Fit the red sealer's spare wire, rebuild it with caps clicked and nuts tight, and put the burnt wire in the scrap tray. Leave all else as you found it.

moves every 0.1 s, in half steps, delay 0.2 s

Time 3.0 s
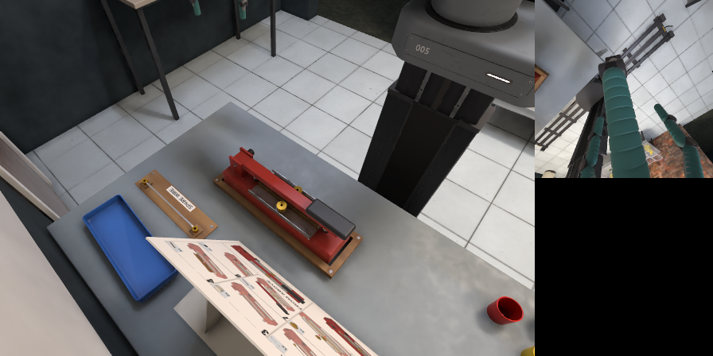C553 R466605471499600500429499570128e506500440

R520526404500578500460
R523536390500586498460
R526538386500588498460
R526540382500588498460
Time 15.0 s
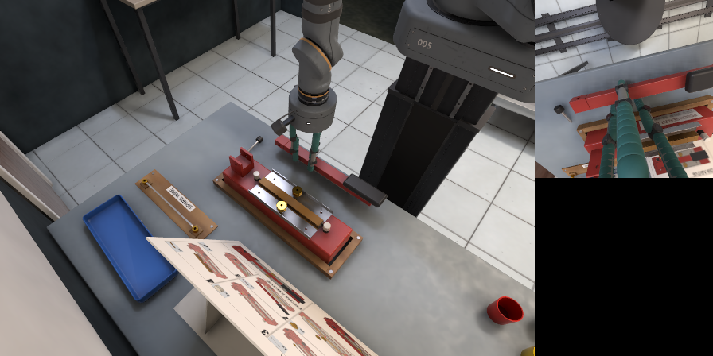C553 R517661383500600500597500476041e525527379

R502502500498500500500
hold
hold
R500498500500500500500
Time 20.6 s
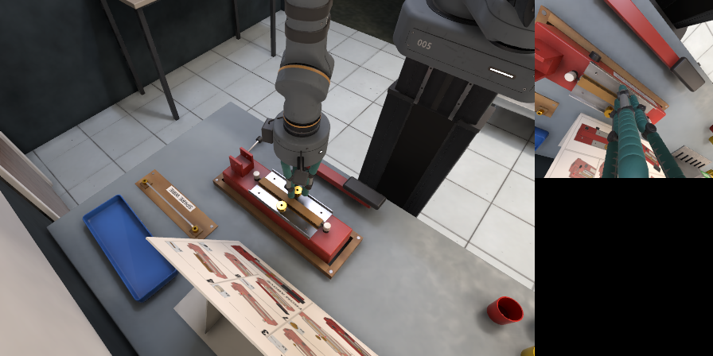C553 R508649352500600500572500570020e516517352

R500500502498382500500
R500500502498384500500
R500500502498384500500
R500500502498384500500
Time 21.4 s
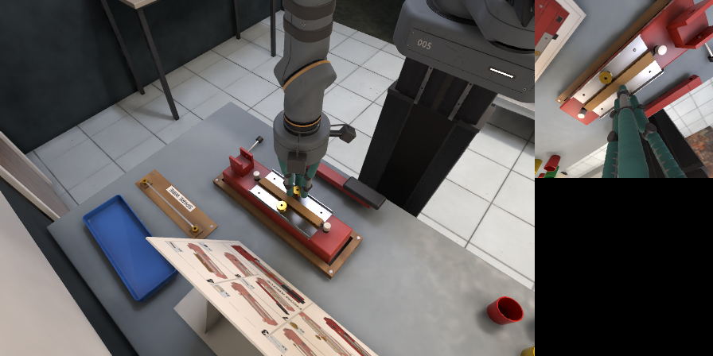C553 R508649351500600499418501558020e516517352

R498500502498392502500
R498500500500434502500e502500498
R498500500500476500500e558512500
Re558512500
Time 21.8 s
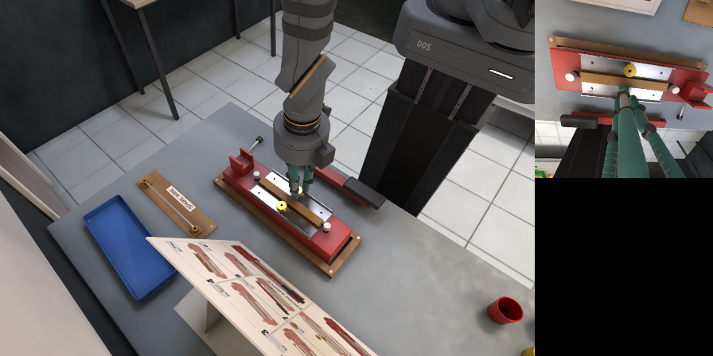C553 R508649351501600499402500480020e516517352

Re558512502
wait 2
R498500500500498500510
R500500500500498500509
hold
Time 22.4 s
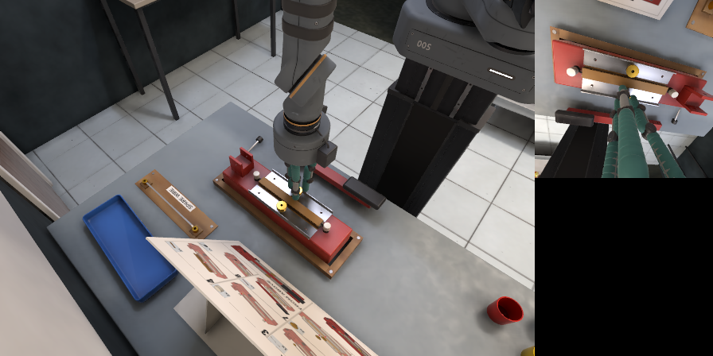C553 R508649351501600499403500477021e516517352

hold
R502500500500508500500
R500500500502550500500
R500500500502594500500
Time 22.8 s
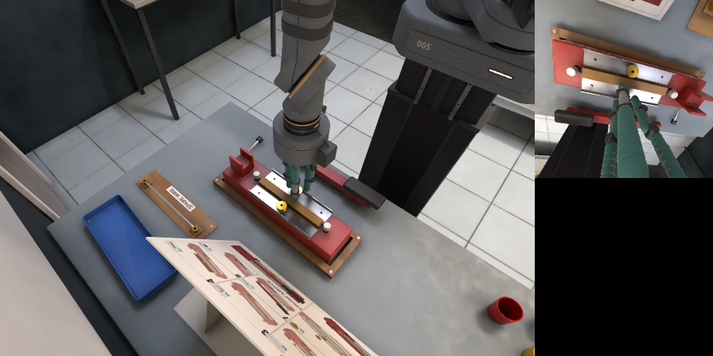C553 R508649351500600499403500476030e516517352

R500500498502616500500
R500500500500620500500
R500500500500620500500
R500500500500620498500
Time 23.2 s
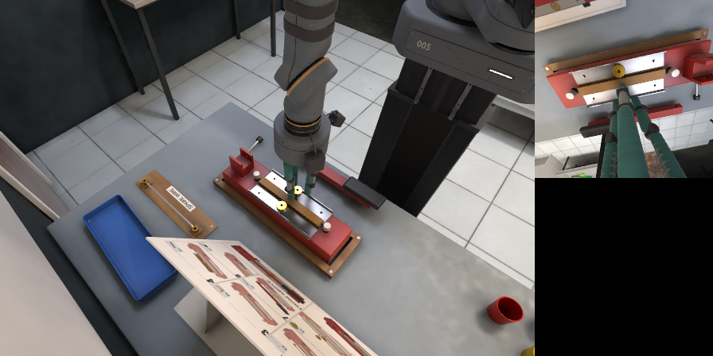C553 R508649351500600500406500534030e517517352

R502502498500620498500
R500502500502618500500
R500500502502618500500
R502500500500620500500
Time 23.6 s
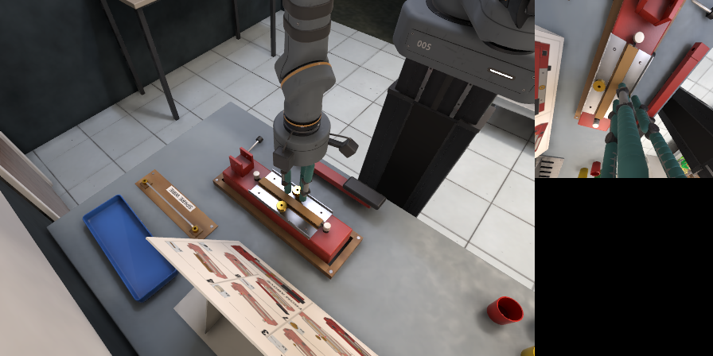C553 R508649351500600499468501595030e515516352

R502500500500620500500
R502500500500618500500
R498500502502618500500
R496500500502618498500e502498498
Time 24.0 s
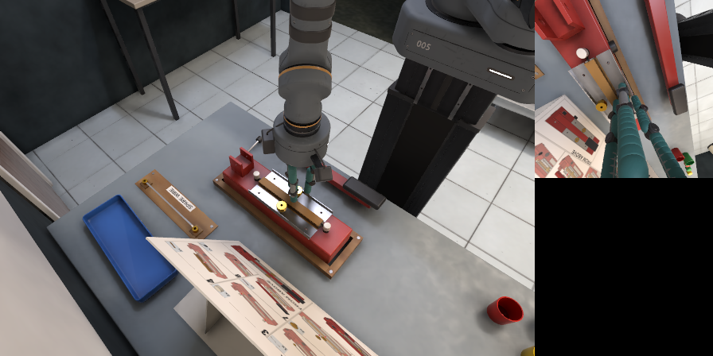C553 R509649351500600499554500584030e519517352

R500500500500618498500
R502498500502630500500
R500498500502626500500
R498502500502620498500e500502498
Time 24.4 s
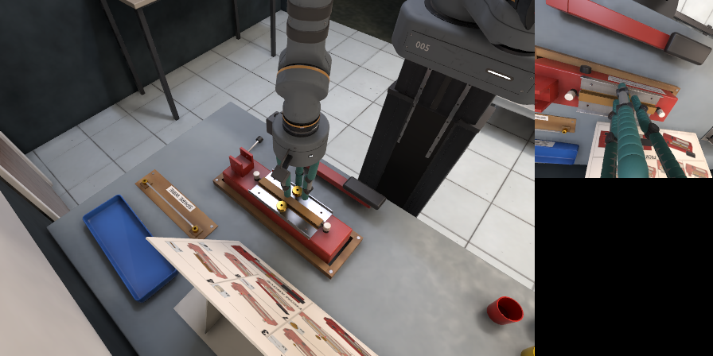C553 R508649351501600499599499514030e519517352

R500502500502620498500
R502500500502622500500
R500500500502584500500e506502499
R500500500500540500500
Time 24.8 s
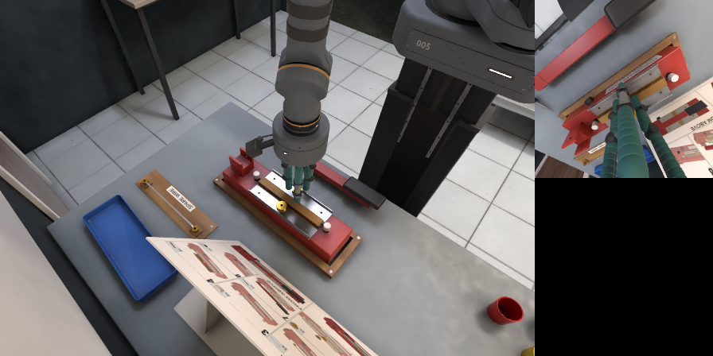C553 R508649351501600499572499431030e518517352

R500500500500522500500
R502500500500520500500
R500500502502518500500
R498502500502518500500
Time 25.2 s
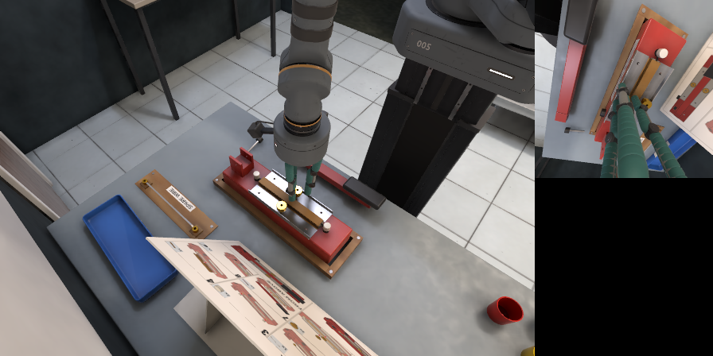C553 R508649351500600499537499407030e520517352

R498502500500518500500e504502498
R502500500498518500500
R502498500500520500500
R500498500500520500500
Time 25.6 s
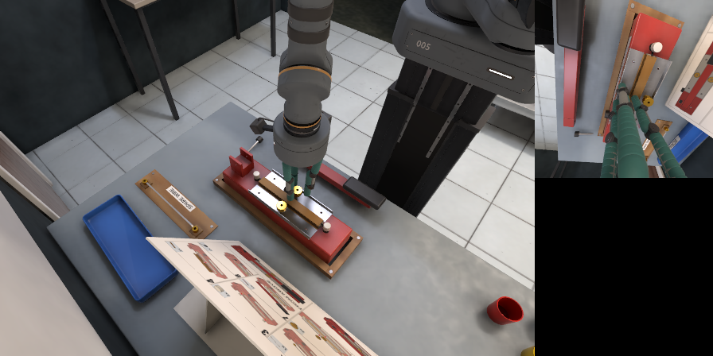C553 R508649351500600500524500403030e518517352

R496502500500518498500
R500500500500518500500
R502500500500516500482
hold
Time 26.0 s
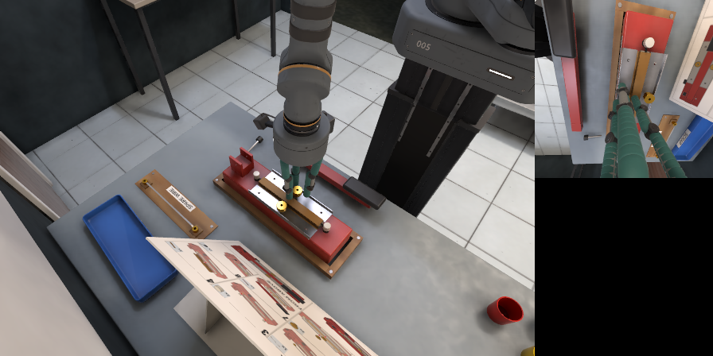C553 R508649351500600499509499400030e519517352

R500500500
hold
hold
hold
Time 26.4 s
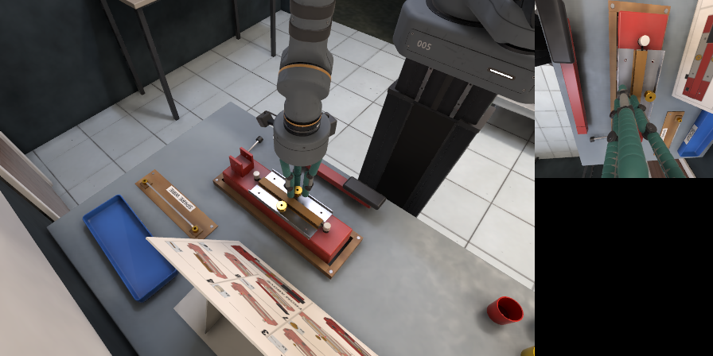C553 R508649352500600499502499400021e519517352

hold
hold
R500500498500482500500
R500500498500436500500e496498498
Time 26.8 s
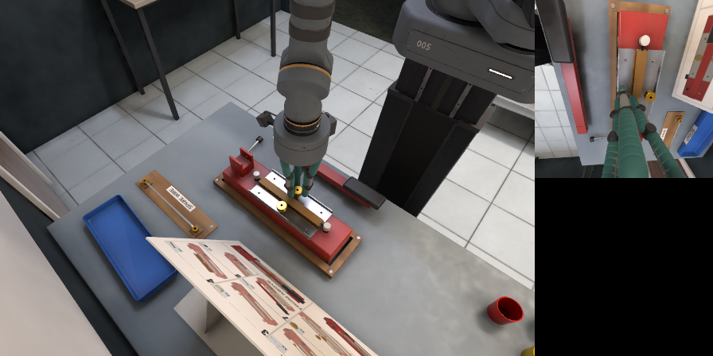C553 R508649352500600499502499400020e519517352

R500500498498396500500
R500500498498380500500
R500500498498378502500
R500500498498380502500
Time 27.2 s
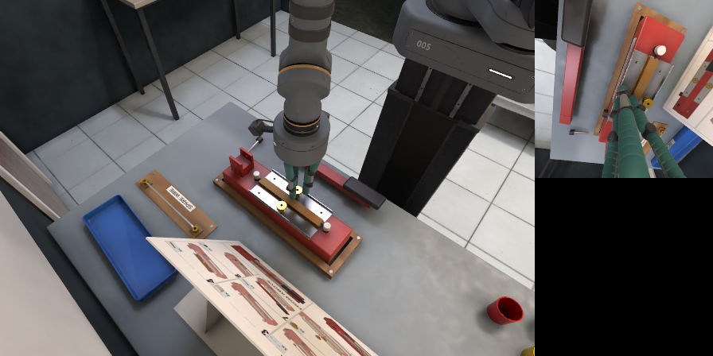C553 R508649352501600499543499410020e519517352

R500500498498378502500
R500500498498378500500
R502500498498378500500
R502500498496380500500
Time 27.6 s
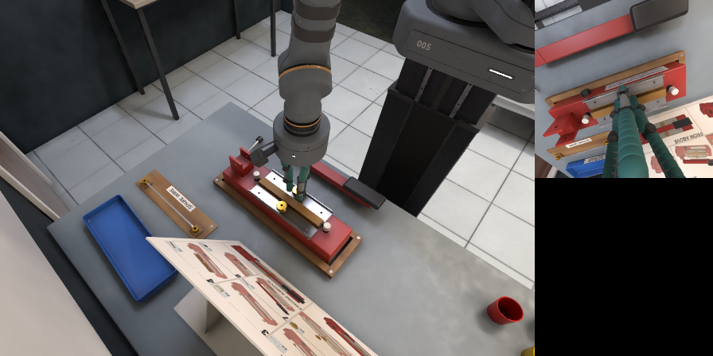C553 R508649352500600500599500488020e522518352

R502500498496380500500
R502500498498380500500
R502500498498378500500
R502500498498378500500
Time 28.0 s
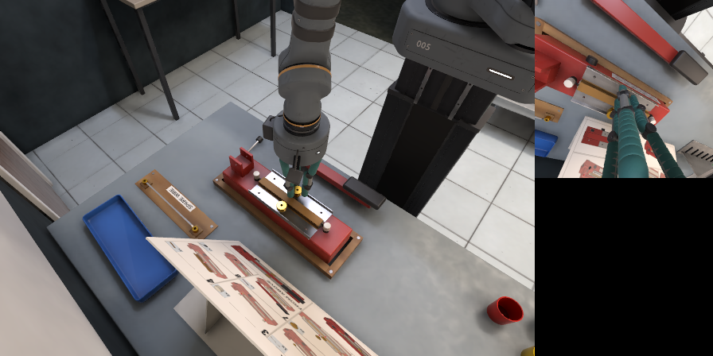C553 R508649352500600499579500561020e522518352

R502500498498380500500
R502500498498380500500
R502500498498378500500
R502500498498378500500
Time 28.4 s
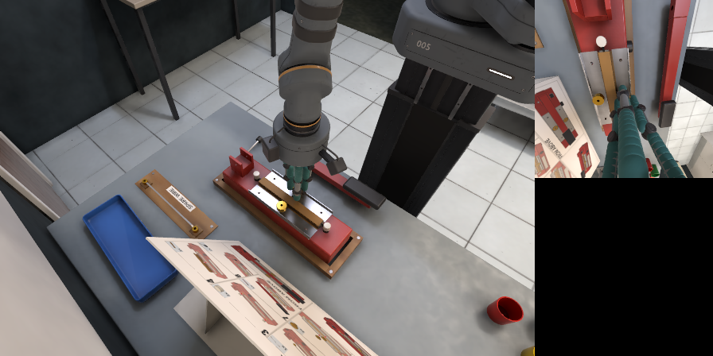C553 R508649352500600500501500600020e523518352

R502500500498380500500
R502500500498380500500
R502500500498380500500
R502500500498378500500
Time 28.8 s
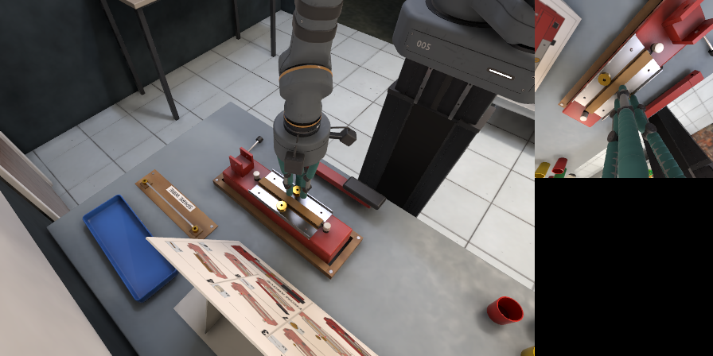C553 R508649351500600500422500563020e522518352

R502500500498396500500
R502500500498444500500
R500500500500484500500
hold
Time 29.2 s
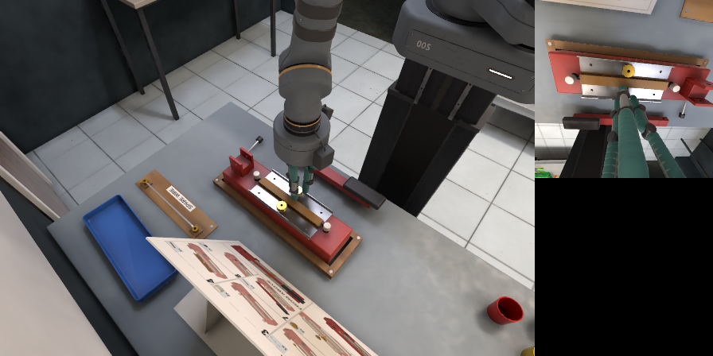C553 R508649351500600499401500483020e523518352

hold
hold
R500500500500500500510
R500500500500500500509
hold
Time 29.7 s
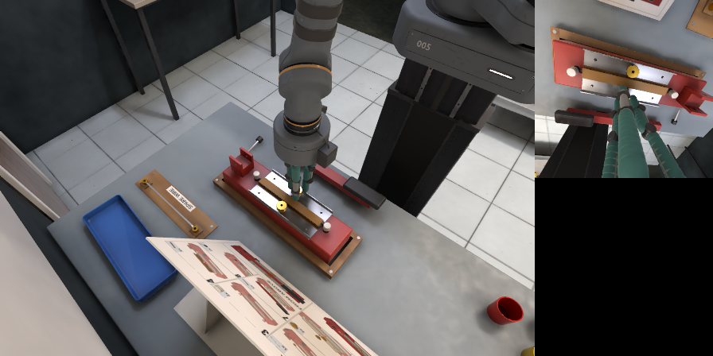C553 R508649352500600499403500476020e523518352

hold
hold
hold
R500500500500518500500
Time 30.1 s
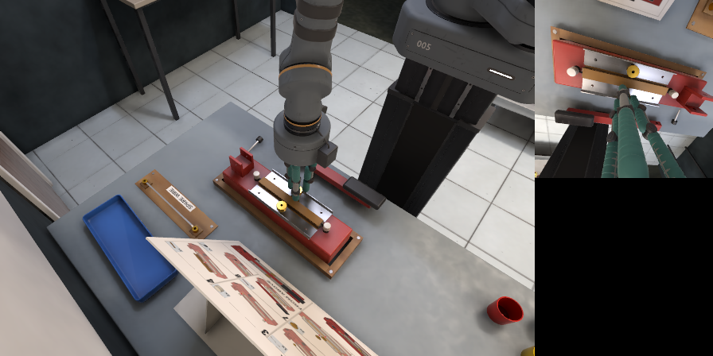C553 R508649352500600499403500476026e523518352

R500500500500564500500
R500500500502602498500
R500500500502618498500
R498500500502622498500
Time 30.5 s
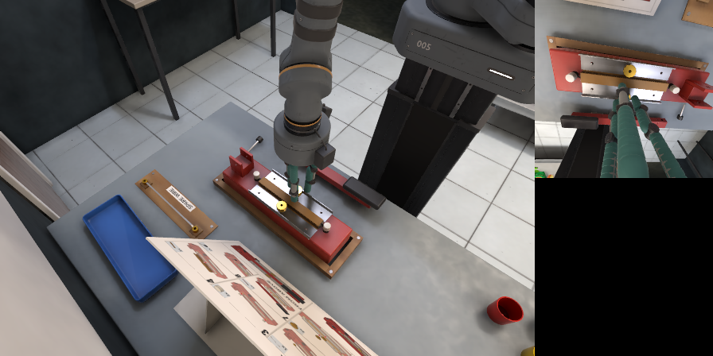C553 R508649351500600499400500497029e522518352

R500500500502622500500
R500500500500620500500
R500500500500618500500e518502504
R500498500500618500500
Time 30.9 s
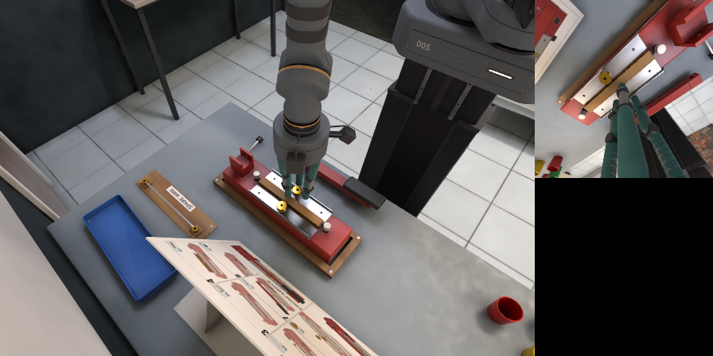C553 R508649352501600500435500576029e517517352

R500500500502630498500
R498500500502626498500
R498500500502620498500e504502498
R500500500502618500500
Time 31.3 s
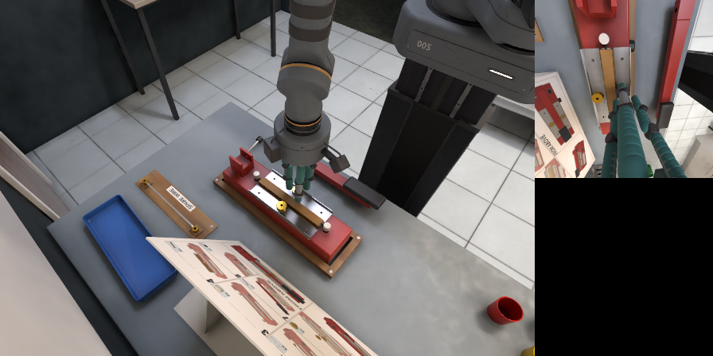C553 R509649351500600499518501598029e518517352

R504500500502632500500
R502500500502628500500
R498500500502620500500e504500498
R498500500502620498500e510500499
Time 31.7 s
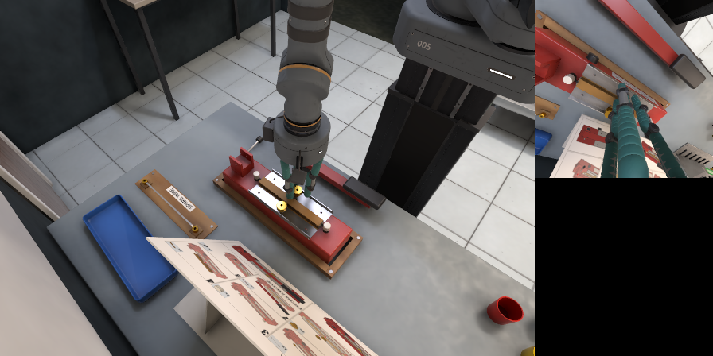C553 R509649351500600499588500547029e518517352

R500500500502620498500
R502498500502630498500
R498500500502626500500
R500500500502620500500
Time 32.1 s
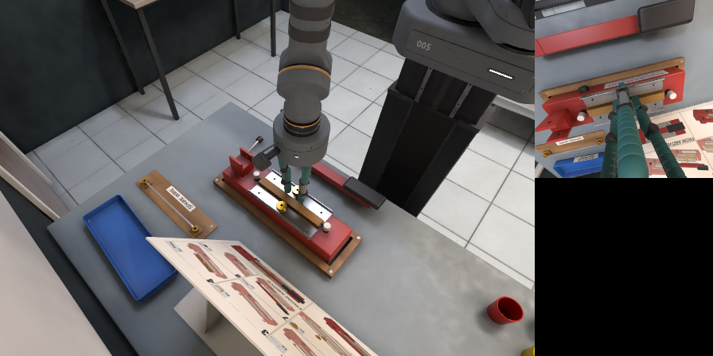C553 R509649351501600499593499463029e518517352

R502500500502620500500
R500500500500600500482
R500500500500554500500
R500500500
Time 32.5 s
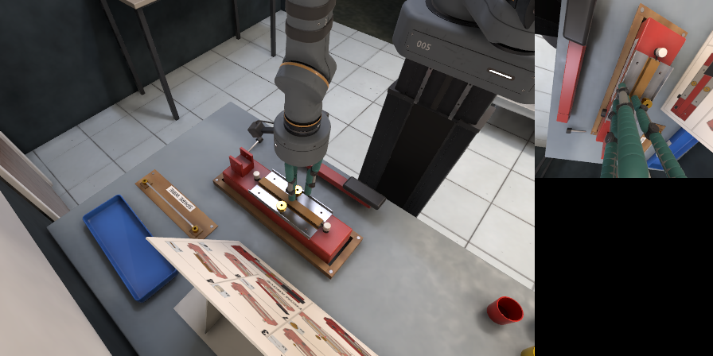C553 R508649351500600500526500403029e517517352

hold
hold
hold
hold
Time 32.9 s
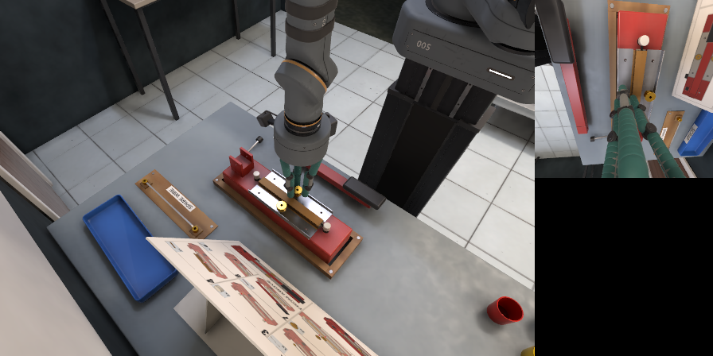C553 R508649352500600499502499400021e518517352

hold
R500500498500482500500
R500500498500436500500
R500500498498396500500
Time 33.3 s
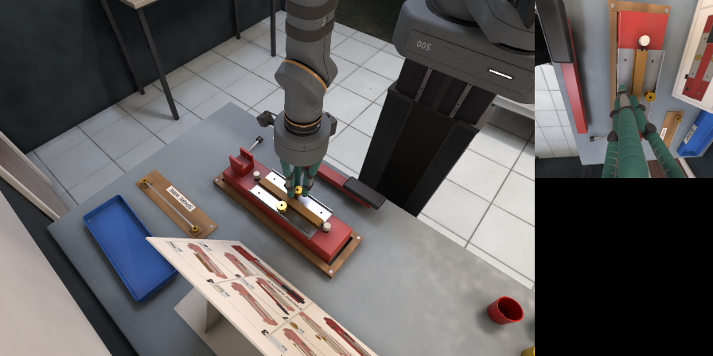C553 R508649352500600500502500400020e518517352

R500500498498380500500e506500501
R500500498498378500500
R500500498498380500500
R500500498498380500500
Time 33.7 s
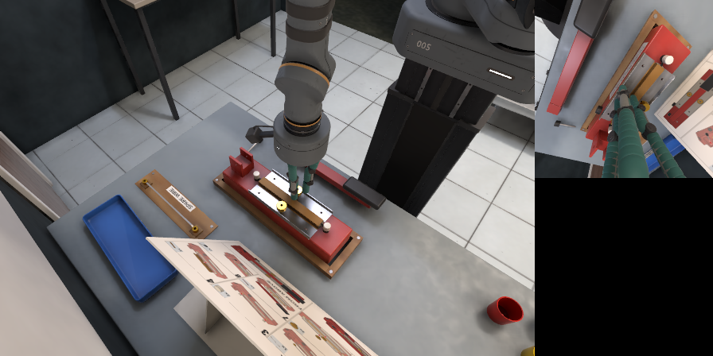C553 R508649352500600500570500429020e517517352

R500500498498378500500
R500500498498378500500
R500500498496378500500
R500500498496378502500
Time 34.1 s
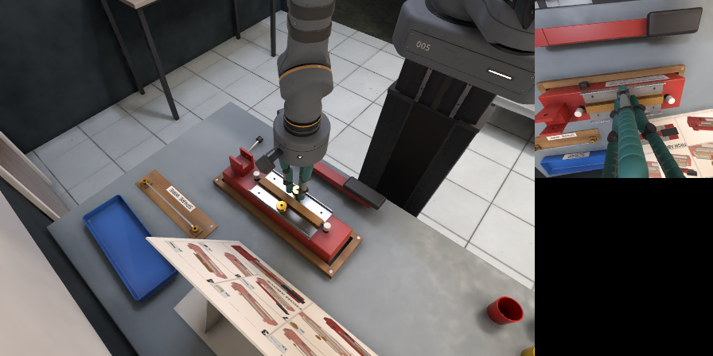C553 R508649352501600500599499510020e518517352

R500500498496378502500
R502500498496378500500
R502500498496378500500
R502500498498378500500
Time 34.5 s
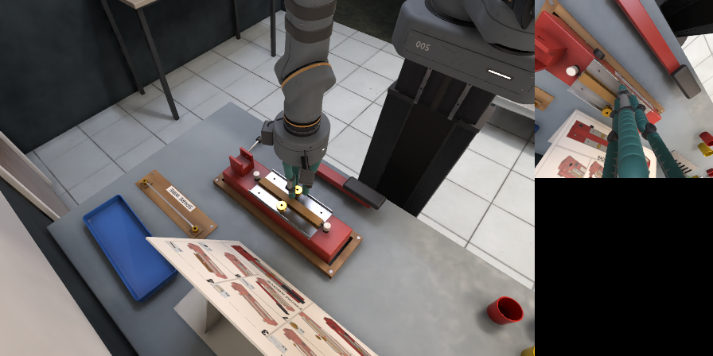C553 R508649352500600500563500577020e517517352

R502500498498378500500e494502499
R502500498498380500500e492500501
R502500498496380500500e496500504
R502500498496378500500
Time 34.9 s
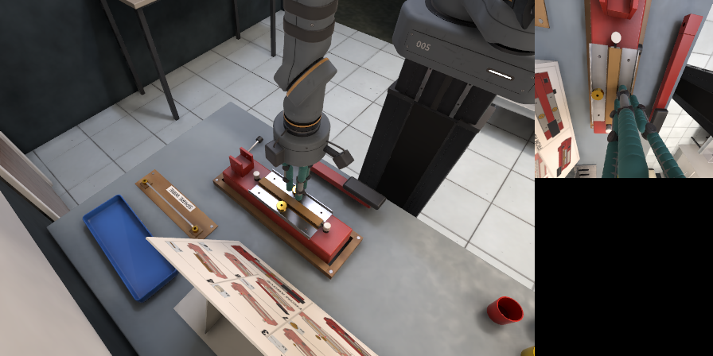C553 R508649351500600500479500598020e517517352

R502500498498378500500
R502500498498378500500e496500502
R502500498498378500500
R502500498498396500500
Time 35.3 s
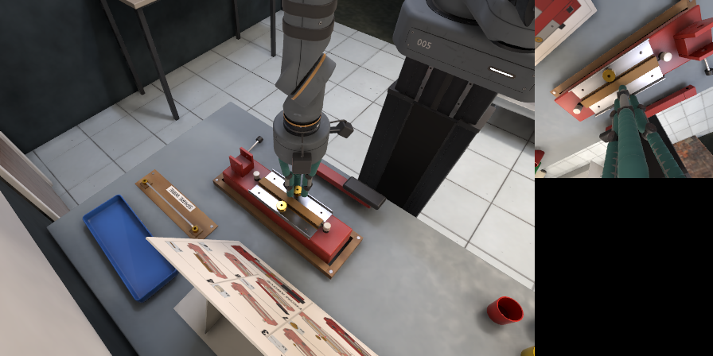C553 R508649351500600499411500545020e517517352

R502500500498442500500e578518506
Re578518508
Re578518508
Re578518508
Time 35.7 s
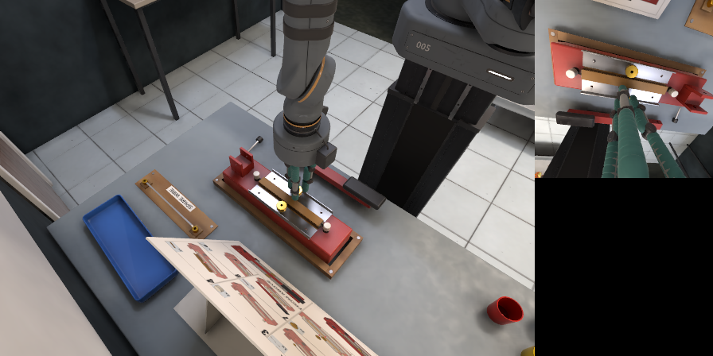C553 R508649351500600500402500478020e517517351

hold
hold
hold
hold
hold
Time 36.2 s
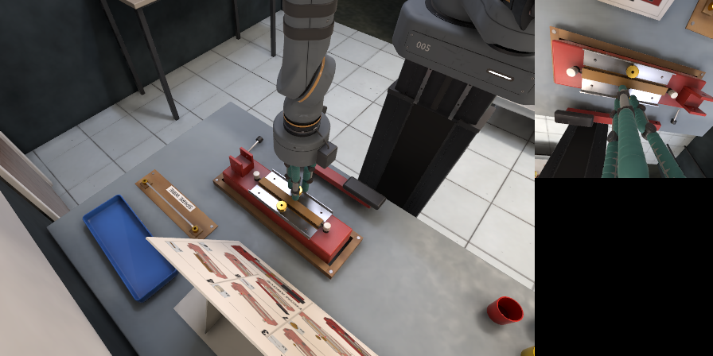C553 R508649351500600500403500476020e517517352

R502500500498500500510
R502500498498500500509
hold
hold
R498502500500516500500
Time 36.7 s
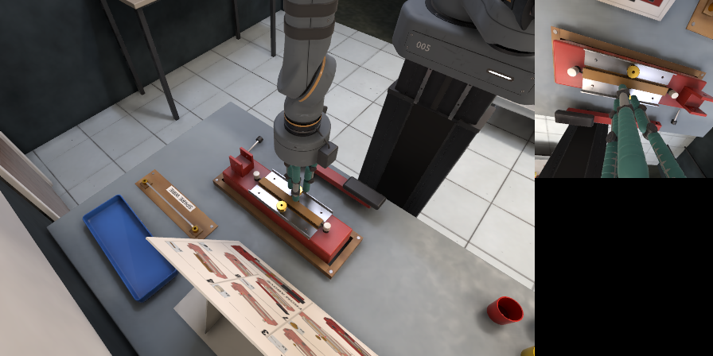C553 R509649351500600499403500476028e517517352

R500502500502560498500
R500500500502600498500
R500500500502616500500
R500500502500620500500
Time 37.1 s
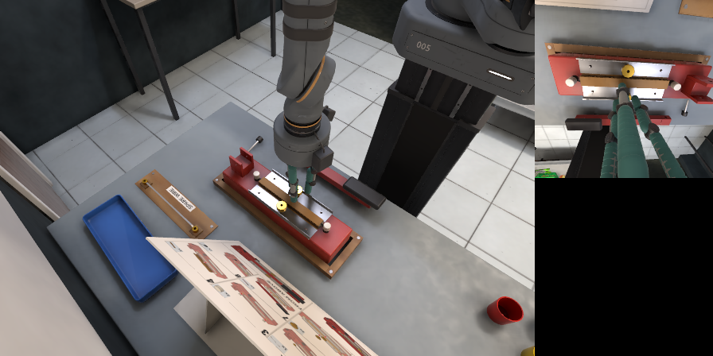C553 R509649351501600499400501505030e516517352

R502500500500620500500
R500500500502620498500
R500500498502618498500
R500500500500618500500
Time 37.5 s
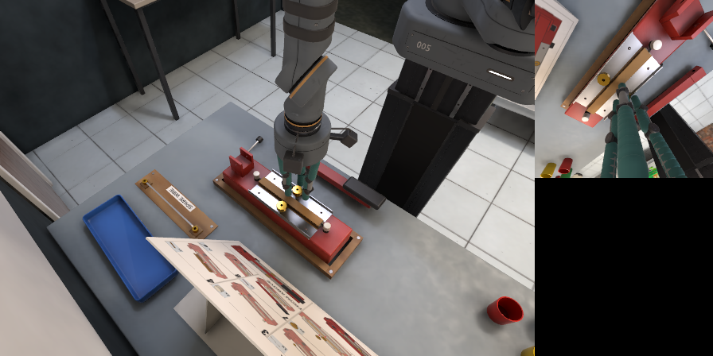C553 R509649351501600499452501588030e516517352

R500500500500618500500
R500500500502620500500
R498500500502618498500e494498501
R502500498500618498500
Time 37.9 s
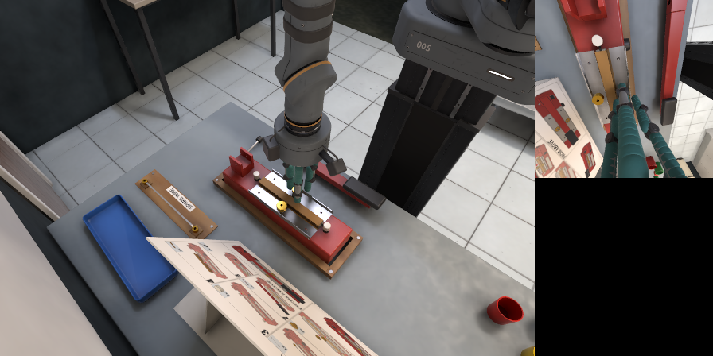C553 R509649351501600499527501596030e515517352

R500500500502620500500
R500500502502620500500
R502500500502618500500
R500500500502618498500
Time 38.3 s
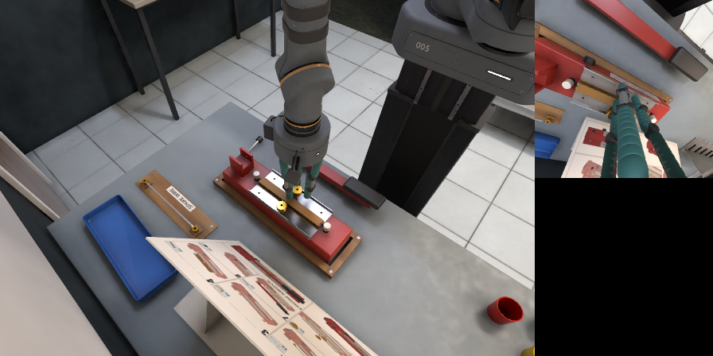C553 R509649351500600499596500528030e513516352

R498500500500620498500
R500500500500620498500
R500500500502620498500
R500500500502608498500
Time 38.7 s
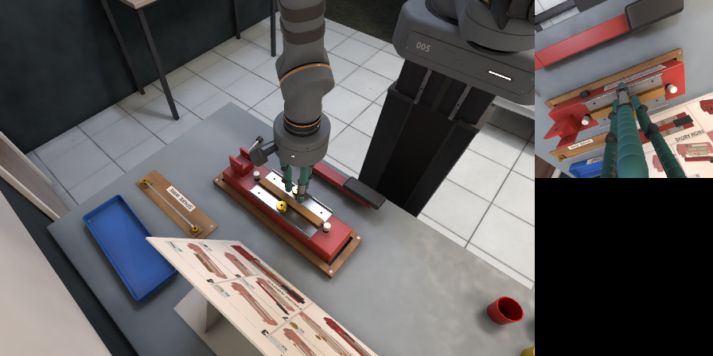C553 R509649351501600499588499452030e511516352

R502500500502570500500
R500500500500534500500
R500500500500518500500
R500500500500518500500
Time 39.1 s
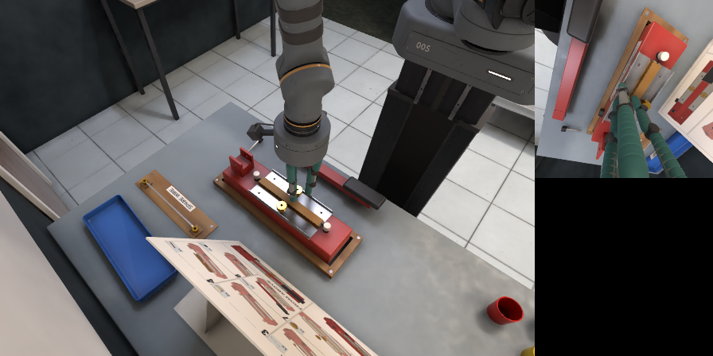C553 R509649351501600499541499409030e509516351

R500500502502518500500
R500502502504518500500
R500502500502518500500
R500500496498518500500
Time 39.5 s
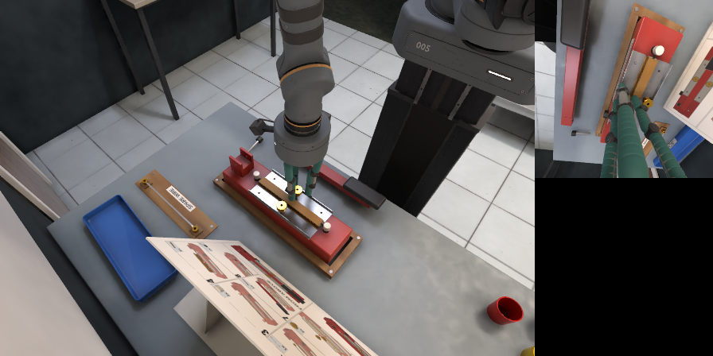C553 R508649351501600500528500404030e509516351

R500498498498518500500
R502498498498518500500
R502500498498518500500
R500502500498518500500e511502507
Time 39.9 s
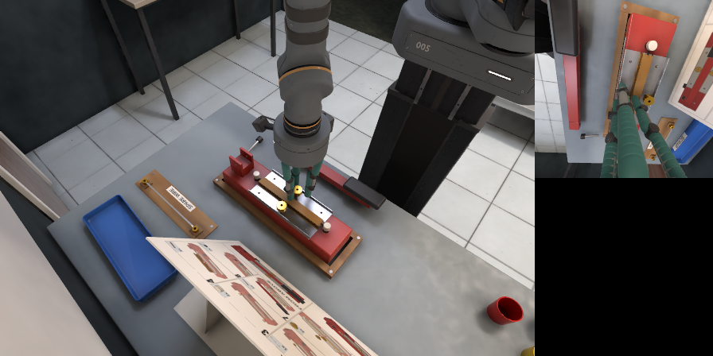C553 R509649351501600500515500401030e515517351

R500502500500516500482
R498500502500508500500
R498500500
hold
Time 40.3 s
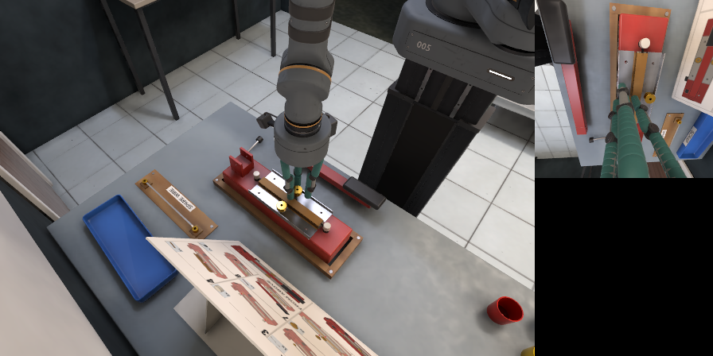C553 R509649351501600499502499400027e518517352

R504500496500500500500
hold
hold
hold
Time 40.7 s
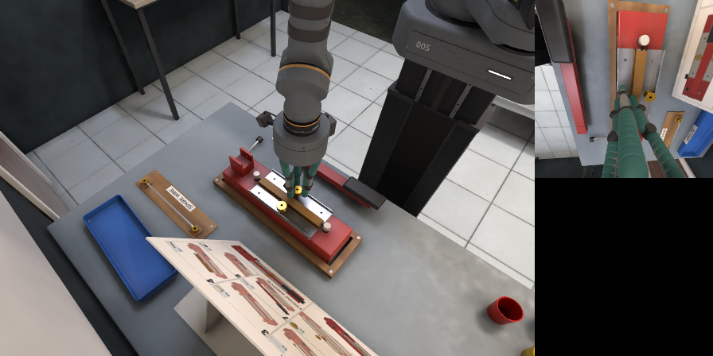C553 R508649352500600499502499400021e519517352

R504498496500488498500
R504498496498444500500e496498500
R504498496498402500500e504500498
R504498496498374500500
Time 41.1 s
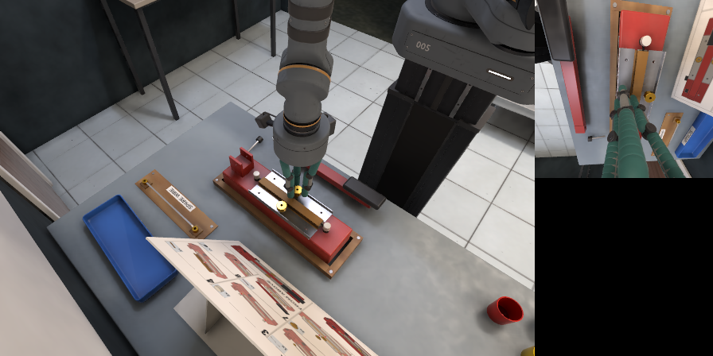C553 R508649352500600499515499401020e518517352

R504500496498374500500
R504500496496378500500
R504500496496378500500
R504500496498378500500e540510504
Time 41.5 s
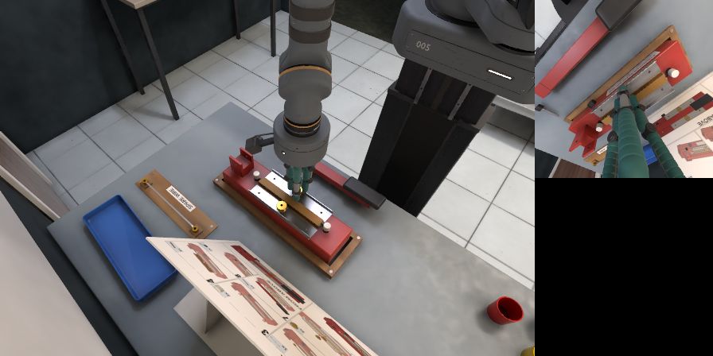C553 R508649351500600500587499451020e520517352

R502500496498378500500
R502500496496378502500
R502500496496376500500
R502500496498376500500
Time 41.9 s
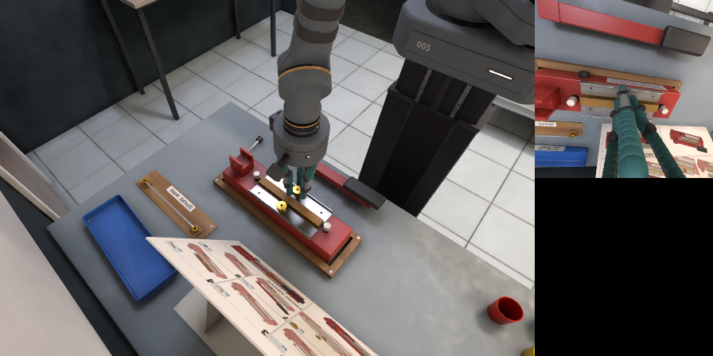C553 R508649351501600500596500527020e524519352

R502500496498378500500e514504501
R502500496496378500500
R502500496496378500500
R502500496496376500500
